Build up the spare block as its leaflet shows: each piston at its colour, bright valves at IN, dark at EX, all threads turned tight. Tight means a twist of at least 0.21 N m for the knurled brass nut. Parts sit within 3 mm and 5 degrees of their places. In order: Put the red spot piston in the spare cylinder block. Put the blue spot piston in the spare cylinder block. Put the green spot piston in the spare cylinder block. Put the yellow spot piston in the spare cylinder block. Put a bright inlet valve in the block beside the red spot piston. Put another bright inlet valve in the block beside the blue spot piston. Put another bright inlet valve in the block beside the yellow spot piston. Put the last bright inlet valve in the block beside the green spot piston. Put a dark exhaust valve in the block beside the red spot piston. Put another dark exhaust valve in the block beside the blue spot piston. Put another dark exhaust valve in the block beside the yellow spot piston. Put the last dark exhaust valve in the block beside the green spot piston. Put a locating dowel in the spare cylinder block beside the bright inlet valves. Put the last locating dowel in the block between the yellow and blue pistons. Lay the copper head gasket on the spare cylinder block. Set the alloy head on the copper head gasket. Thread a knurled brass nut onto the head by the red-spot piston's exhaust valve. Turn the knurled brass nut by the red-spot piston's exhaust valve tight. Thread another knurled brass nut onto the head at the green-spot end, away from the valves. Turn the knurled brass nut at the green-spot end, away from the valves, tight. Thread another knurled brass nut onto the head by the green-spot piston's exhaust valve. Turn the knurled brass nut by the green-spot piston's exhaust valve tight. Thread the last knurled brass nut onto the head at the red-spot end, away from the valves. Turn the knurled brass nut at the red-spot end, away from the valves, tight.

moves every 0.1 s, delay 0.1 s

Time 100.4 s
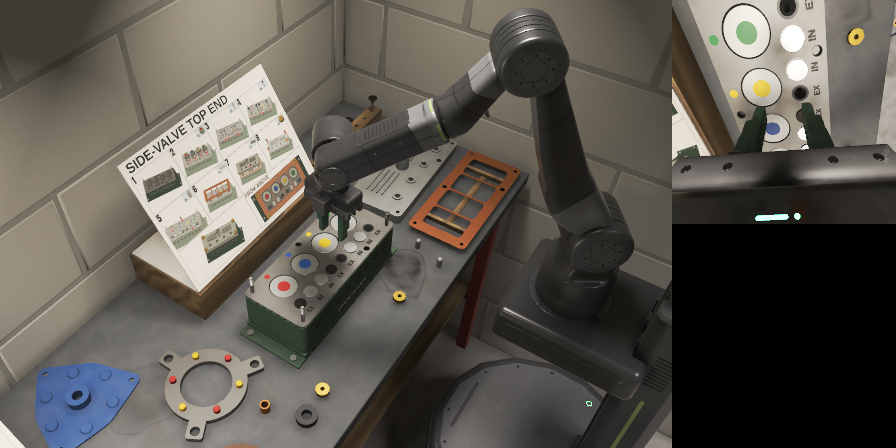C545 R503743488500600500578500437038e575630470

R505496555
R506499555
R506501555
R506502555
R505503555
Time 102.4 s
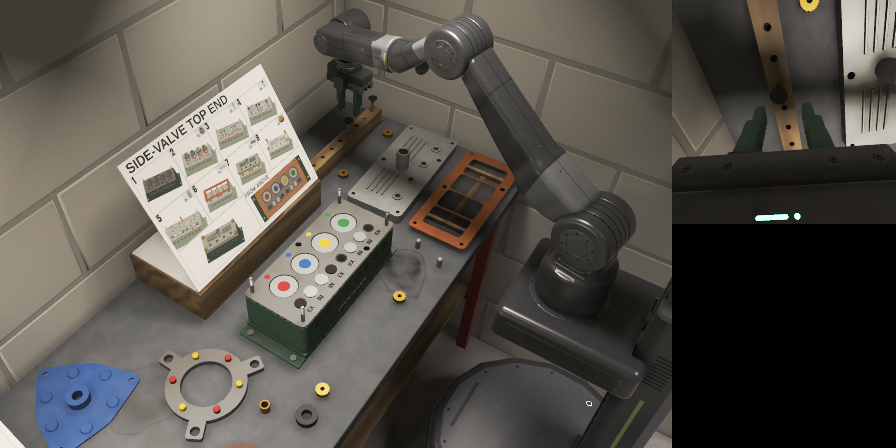C545 R511756605500600499578499437038e562664533

R500520502
R500510499
hold
hold
hold
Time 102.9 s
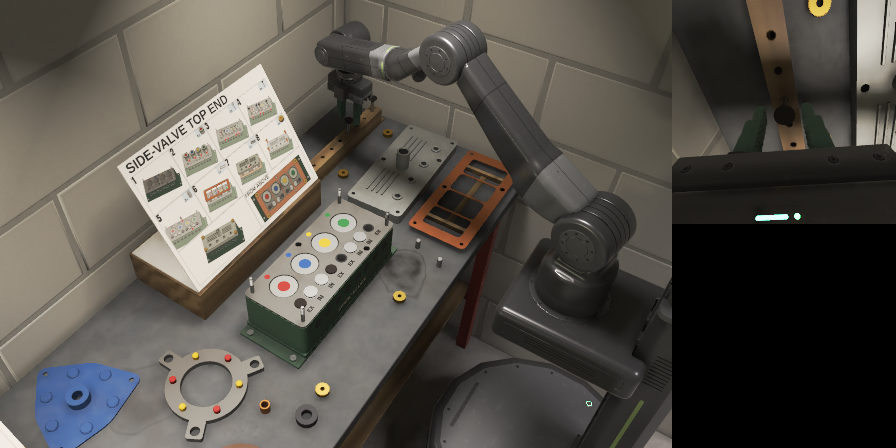C545 R512763607500600500578500437038e560670536

hold
R500499497
hold
R500499498
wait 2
R500499499500501500462
hold
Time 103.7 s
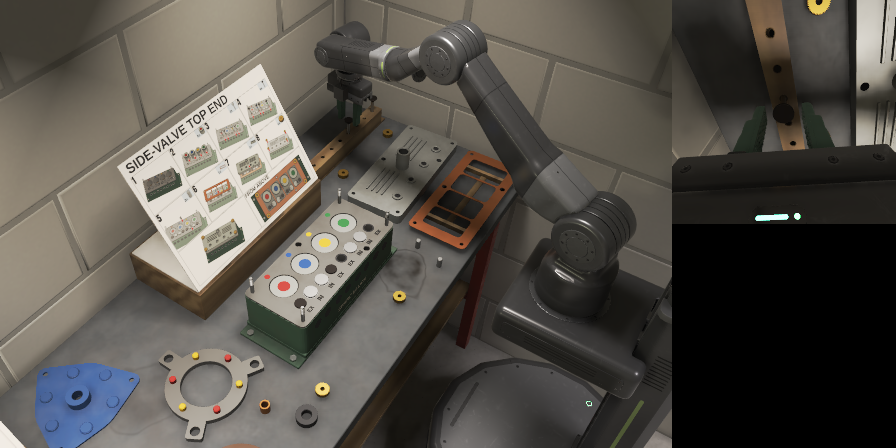C545 R511764606500600500578500437038e560669535

hold
hold
hold
hold
R501494499
R501485499
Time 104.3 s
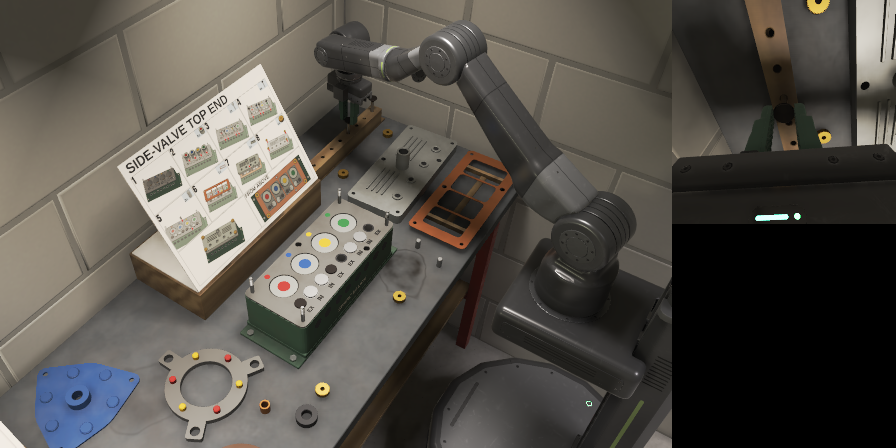C545 R511763606500600500577500436022e560669535

R500475499
R500469498
R501470490
R503475477
R503479464
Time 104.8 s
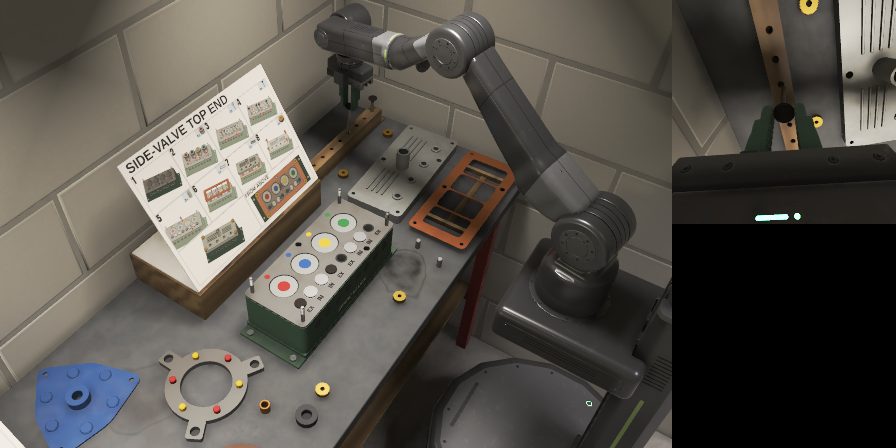C545 R512750603500600500577500436023e562664532

R504482453
R504484448
R504485448
R504486448
R504486448
